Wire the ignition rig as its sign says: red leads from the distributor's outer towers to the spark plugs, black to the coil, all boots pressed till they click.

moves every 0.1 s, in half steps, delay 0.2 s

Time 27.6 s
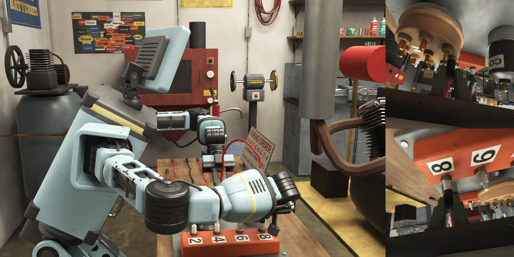C514 R554633495495570572400501491024e486591425 L523627527506570429600501510025e506587643

hold
R499498496498500501500 L499498504
R498494488 L499494511502500499500
R501482478499498503500 L499484522
R506470473498498501500 L499474534
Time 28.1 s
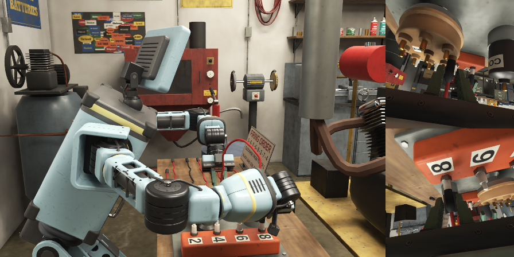C514 R554632494494570571400501491025e486590425 L523626529507570429600500510025e506586644

R510462473491500499500 L503476552507500502500
R516460473484500497500 L507482565514500504500
R523458480477498495500 L515492577523498505500
R530458488471496495500 L521506588529498505500e484466529
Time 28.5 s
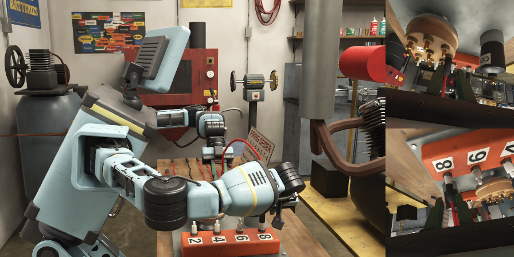C514 R556624488494575566400501491025e487587425 L524621539506574433599501510025e503583651

R534456495464496493500 L526514595535498505500e485462524
R537458496461498492500 L527518600538498506500e487470519
R534458495462498494500e539456542 L527518599539498508500e490474514
R534460495462496494500e539452546 L527518599539498508500e492476509
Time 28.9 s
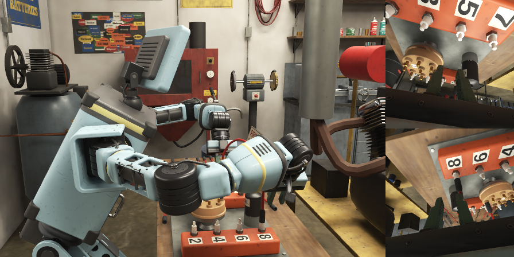C514 R563614486497589546401503488025e495580432 L530623559504588453599502512025e500576657

R537454496461496492500 L529516598540498506500e494474506
R535462497462498494500 L527522599540496506500
R533462497466498493500 L526516590535496505500
R528468497468498494500 L522514579532498506500
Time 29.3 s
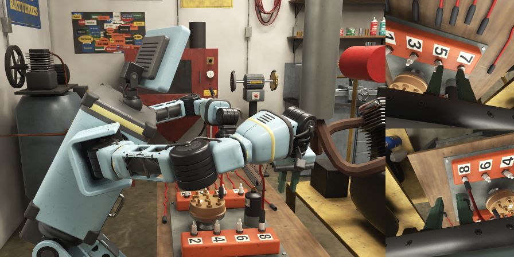C514 R569606485500597522401503485025e501572440 L535627578501597477599503514025e498572659

R520474497477498495500 L517510556523500505500e499486496
R512484498484498497500 L510506537516500503500
R506494498 L506502519
hold
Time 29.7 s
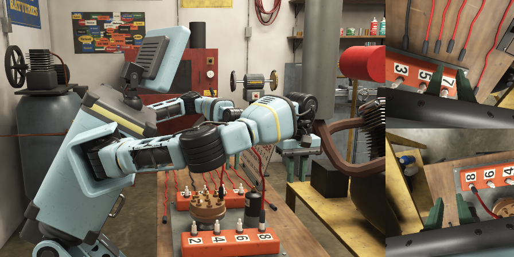C514 R575600484503600501401503483025e507565450 L540630594497600498599504516025e498569659

L500502500
R500500500
hold
hold
hold
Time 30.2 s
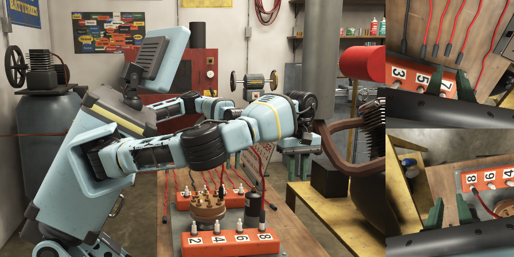C514 R575599484503600500402503483025e507565451 L540630595497600499599503516025e498569659

B500504500
B499509500
B498514500
B497518500
B496522500
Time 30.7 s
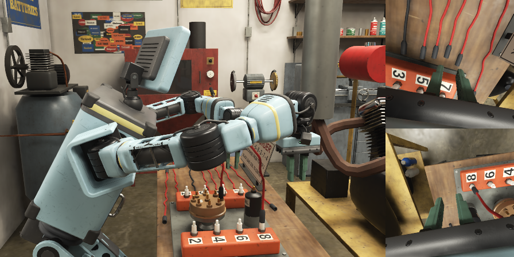C514 R575599488503600500402503483025e506565454 L539630598497600499599503516025e497569662

B495526500
B495530500
B495532500
R501500502 B495534500
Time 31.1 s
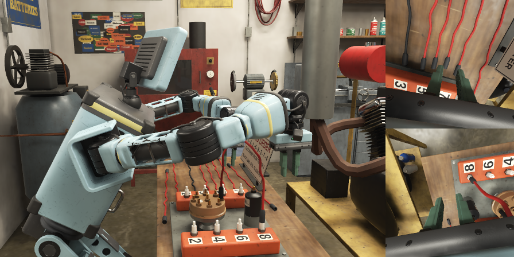C514 R571599498503600500402503483025e503565465 L536630609497600499599503516025e494569673

B494536499
B494537499
B494537500
B494536500
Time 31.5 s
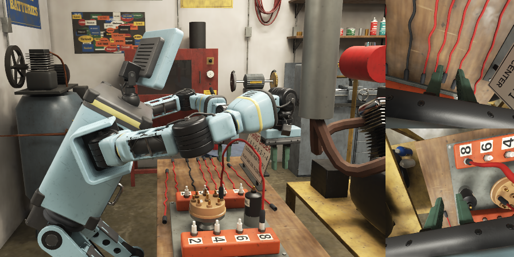C514 R567599513503600500401503483025e499565480 L532630624497600499599503516025e490569688

B495535500
B495533500
B495531500
B495527500
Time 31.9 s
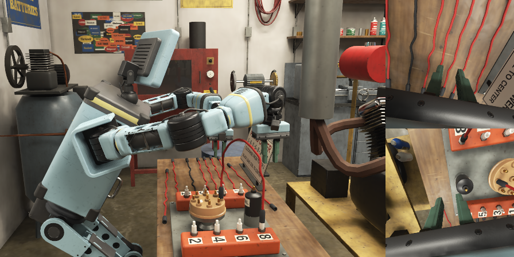C514 R564599529503600500401503483025e496565495 L529630639497600499599503516025e486569703

B496524500
B497520500
B498516500
B499511500
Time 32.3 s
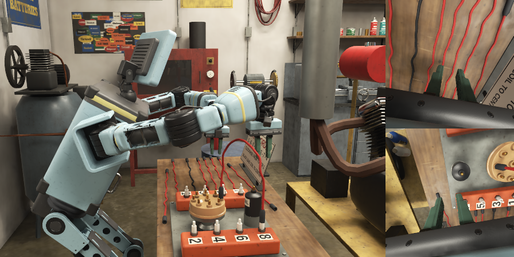C514 R561599539503600500401503483025e493565506 L526630650497600499599503516025e484569714

B499506500
hold
hold
hold
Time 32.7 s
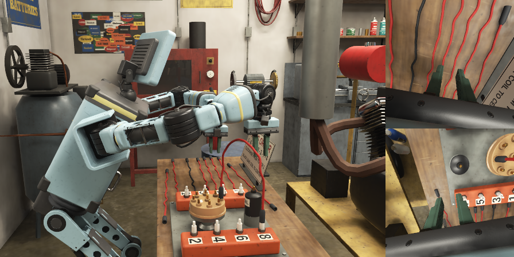C514 R560599543503600500401503483025e492565509 L525630653497600499599503516025e483569717

hold
hold
hold
hold
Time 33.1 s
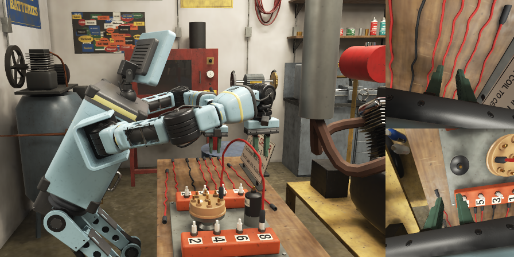C514 R560599542503600500401503483025e492565509 L525630653497600499599503516025e483569717

R502510506496500499500 L504504507504500501500
R504522511491500499500 L511508513509500501500
R508538523484498497500 L518516523516498503500
R510552530478498497500 L524522534523498505500
R513566538473498494500 L531526542529498505500
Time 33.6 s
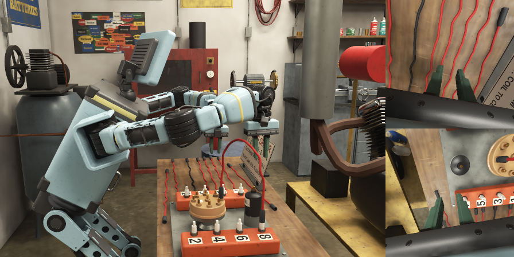C514 R561602544504600496402503483025e494566511 L527631655496600503599503516025e484569715

R517574543468498494500 L536530549534498506500
R517580545466498494500e532520565 L538532550534498506500
R516580547466498493500e530520570 L538532550534498506500
R516578547466498493500e528526577 L538532550535498505500e512506473
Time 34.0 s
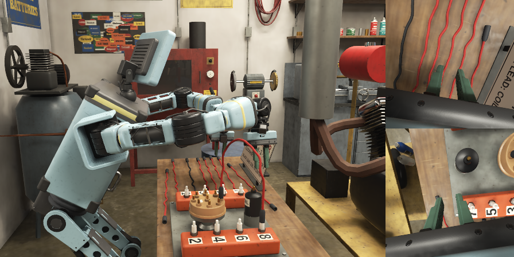C514 R564617553507596474402502481025e500570522 L534637664492596526598503519025e488571706

R518576547466498494500 L537530549535498505500
R525572549466498494500 L537528542536498507500
R532568552468496492500 L539528533534498506500
R534562550470496493500 L532526527529498505500
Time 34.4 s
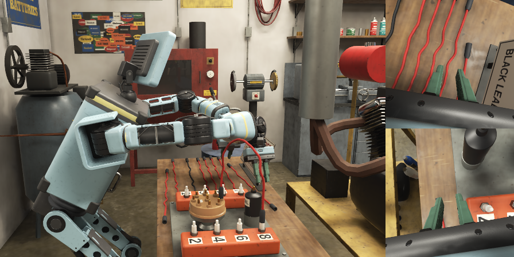C514 R568634563512586450402501479025e506578542 L542643675488586549598502521025e493576694

R532550544475498496500 L527520518527498504500
R524534534482498498500 L518514511520500502500
R515520520489498498500 L512508504513500502500
R508508510 L505502503
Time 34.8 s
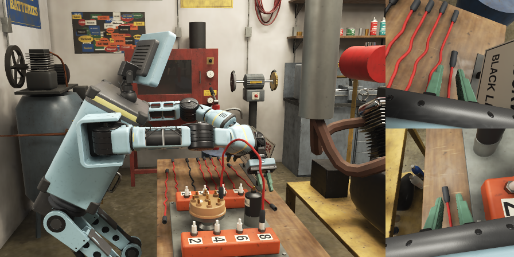C514 R575647573515573434403500477025e506590567 L549648680484573566597501523025e495585681

R503504503 L502502499
hold
L500502500
R499502498 L499502503
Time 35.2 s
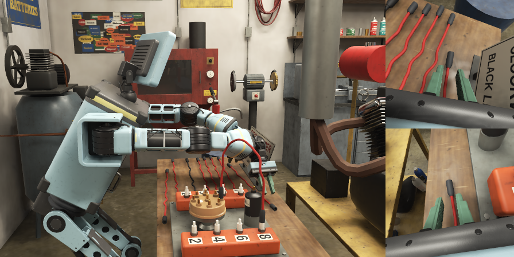C514 R576648575517571431403500477025e504593571 L550649681483570569597500523025e495586678

R502510487 L496510512
R504520475 L493520523
R507530464 L491530535
R507536460e501514483 L489536542499502498500e498502537
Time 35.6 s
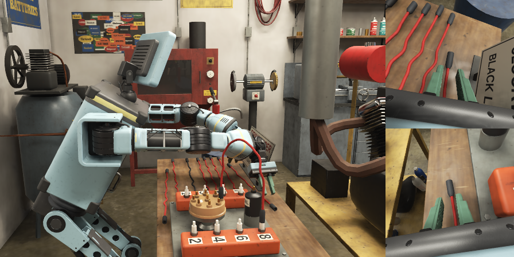C514 R577650573517571432403500476025e505594569 L550650682484571569597500523025e495587681

R506532468 L492532532
R504524480499502498500 L496524518
R501520491 L496520508
R503510497500500500500 L499510504
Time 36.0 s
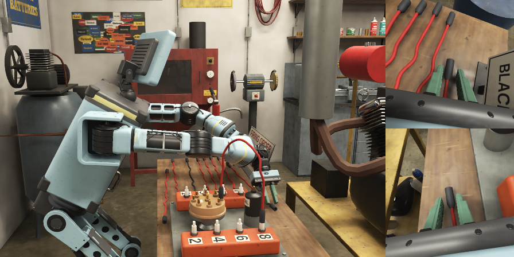C514 R578656566517571431403500477025e505596566 L548656689485571569598499522025e494587687

R501508497
hold
hold
R501508497501500502476 L499508503501500502475
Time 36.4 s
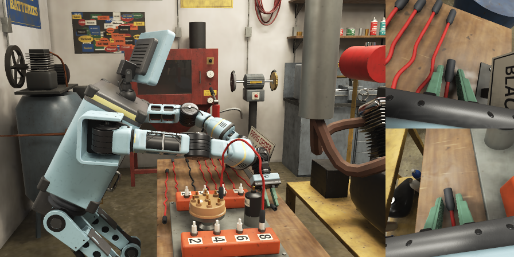C514 R578658565517570431403501477025e504598567 L547658690485571569598499522025e494589687

hold
hold
hold
R497504499 L501504502
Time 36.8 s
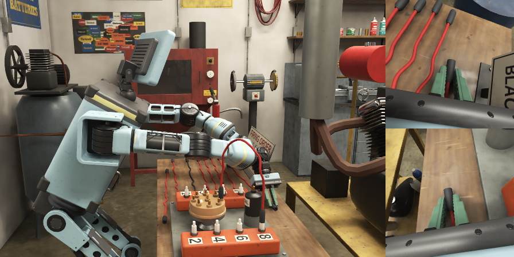C514 R579658565517571431403501477014e504598567 L548658690484571569598500522014e494589687

R496496499 L500496500498500501500
R491480499502502499500 L501482496496500499500
R484458497505504496500 L499464490493500498500
R472444492511506496500 L494456483489502498500
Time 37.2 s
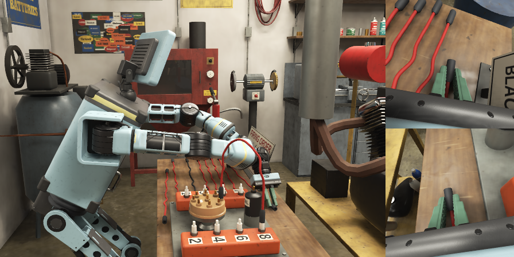C514 R578656565517571431403501477014e505596564 L548657690485571568598500522014e494588688

R459440486517510494500 L491456480484502495500
R451436479521514493500 L490458478479502494500
R439432470527516491500e486432382 L488458477473502496500e489456542
R429428465530518490500 L485458473472502497500
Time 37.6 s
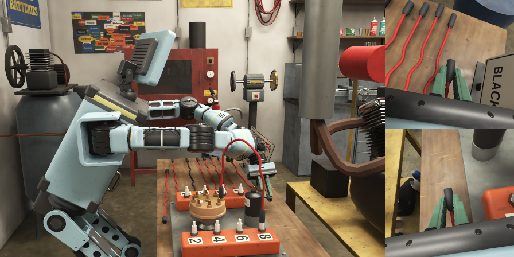C514 R571645563516576437402507483014e507586551 L546649687487578561598499521014e493581693

R427426464531520492500 L484456472469502496500
R428426463531520492500 L484458472468502494500
R429428465530520490500 L484460472468500494500
R430432467532520489500 L484460465469502496500
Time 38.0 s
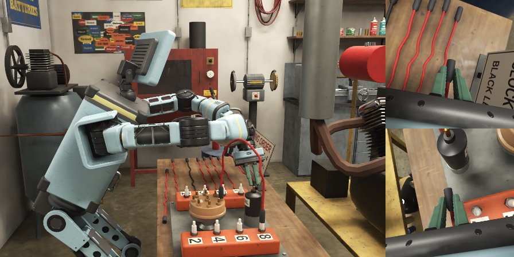C514 R554628555516588456402518500014e499572519 L542638680492591540598501519014e489571705

R433442470533518491500 L486464452469502496500
R439454476531518492500e442490422 L487472437469502496500e490488514
R447470482530518490500 L488480420469502496500e497494503
R454482488530518490500 L488486407469502496500e503502495
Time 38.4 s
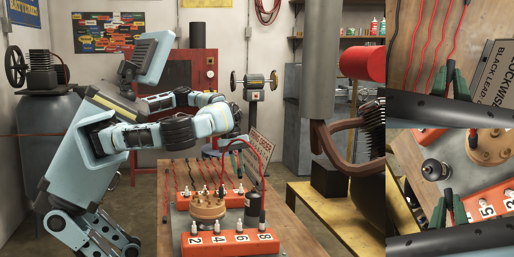C514 R541616549519594473404524516014e489569503 L539632672495598521598501518014e486569711

R455488492531518492500 L488490396469502496500e508508487
R457490491531518492500 L491488391469502496500e511512482
R457492491530518490500 L490490389469502496500e513512477
R458492493530518490500 L489490392469502496500e513514477
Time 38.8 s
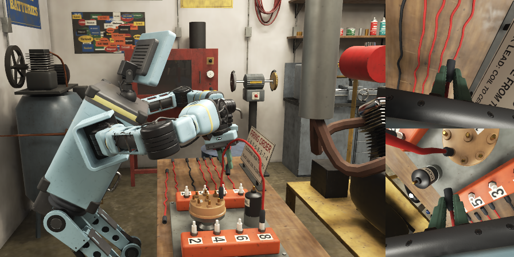C514 R530612547525597494411525537014e474571487 L536628648499600496599502515014e487569709

R456492494530518490500 L489490392468502494500e513514477
R458492493530518490500 L490492394471502495500e513514475
R460492493530518490500 L489488392471502495500
R463494491528516490500 L490490394471502495500
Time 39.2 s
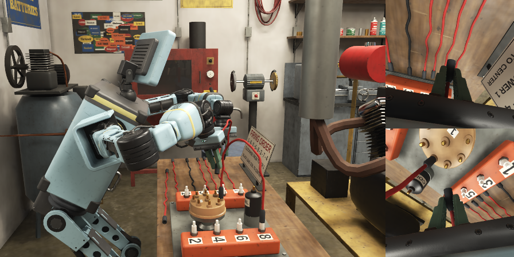C514 R520610545534593512419522555014e459576477 L534626624502596473599502513014e490572703

R475500489528516490500 L491490393471502495500
R489506485528516490500 L491494391471502495500e513520458
R502512482527514491500 L491496393473502494500
R513518481525514492500 L491496391475502496500
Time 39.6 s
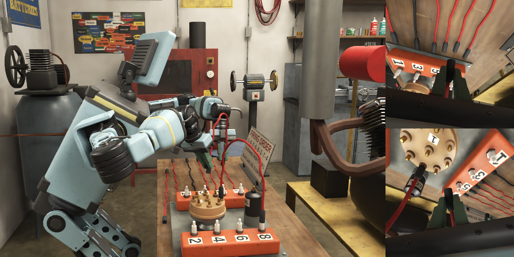C514 R515610543543586527428515568014e443581471 L531624601504588453599502511014e493577695

R518522479525514492500 L491498391475500496500
R520520478525514492500 L492496395475500496500e507522445
R519518481520512491500 L492496406478502497500e505518446
R516514484516510492500 L493496422482502496500
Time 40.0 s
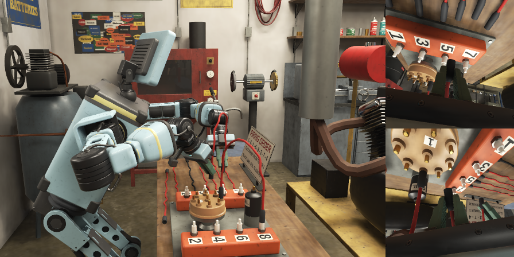C514 R518614538552577537437506577014e432585468 L529624577506578437599501510014e495582682

R511510490513508496500 L496498444486500496500
R508506493508506497500 L497500467491500499500
L499500485
hold
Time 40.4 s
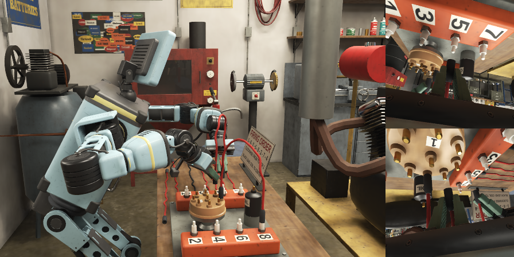C514 R521616535558571541442501581014e427587468 L527623564507571430600500509014e495586675

R500500500
hold
R500504500 L501504502
R498512501 L503512501
R497520499 L504522501
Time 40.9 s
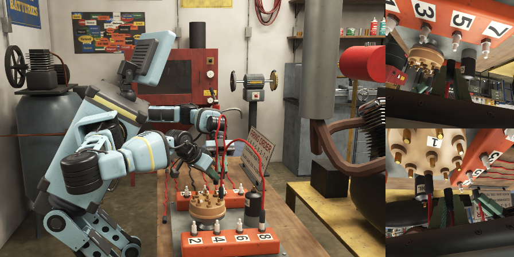C514 R521617535558571541442501581014e427587468 L527623563507570429600500509014e495586674

R497524499 L502524499
R500522500 L500522500
R501518502 L500520500
R501518502 L500520500
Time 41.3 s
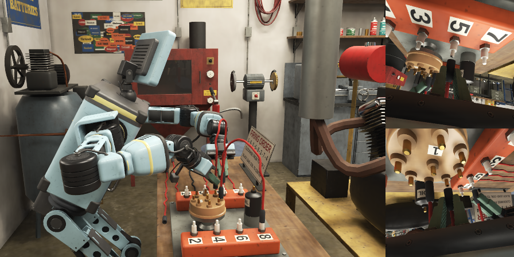C514 R521621535558571541442501581014e426587468 L528628563507570429600500509014e495589674

R500518500 L500520500
R500516500 L500520500
R500514500501500502500 L501518502
hold
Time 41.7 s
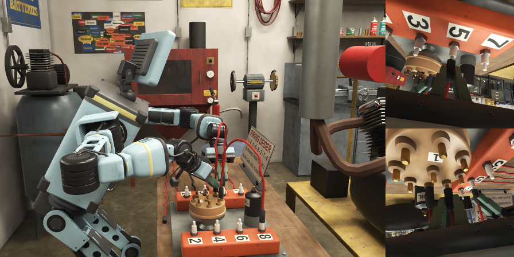C514 R520624535559570541442501582014e426587468 L528631563507569428600499509014e495592674

R500508500
hold
R500512500 L501516502e501496496
R500526500 L501530502
R500538500 L501544502
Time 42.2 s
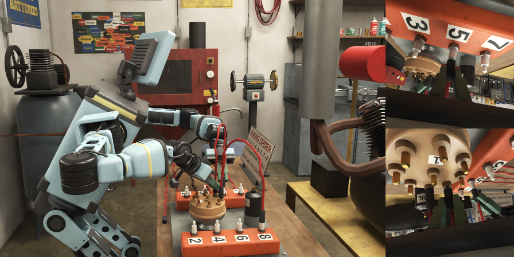C514 R520624535559570541442501581014e426587468 L528631563507569428600500509014e495592674

R500544500 L501552502
R501546502 L500556500
R501544502
R501538502 L501544502
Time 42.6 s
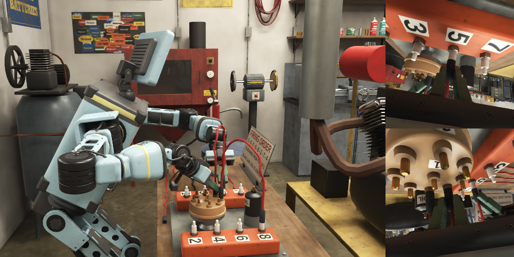C514 R520626535561568541442502582014e425587468 L528633563508567426600499510014e494593675

R501522502 L501524502
R500508500 L501508502
R500504500 L501504502
hold
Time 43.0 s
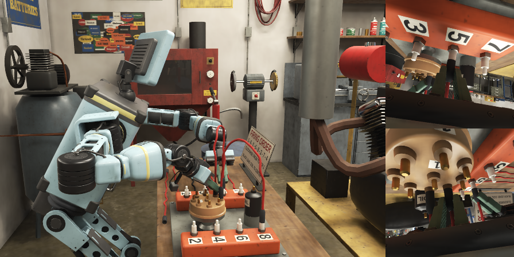C514 R521626535560569541442501582014e425587468 L528633563507568427600499509014e495593674

hold
hold
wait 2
L500500500500500500500
hold
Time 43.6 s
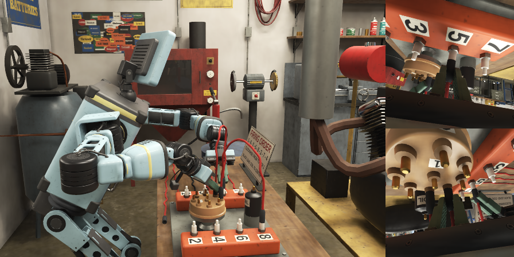C514 R521626535558570541442501581014e426587468 L528633563507570428600500509014e495592674

hold
hold
R500504500499500503511 L500500500500500500511
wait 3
R498498501 L501500502
